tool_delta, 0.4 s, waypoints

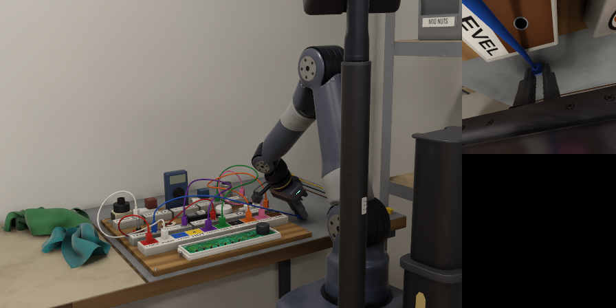R 191 525 1519, 46 84 30, -54 0 84, 13. Base. Camera 547, -1 22 98, 100 3 0

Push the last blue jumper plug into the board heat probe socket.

R435498382499518526487
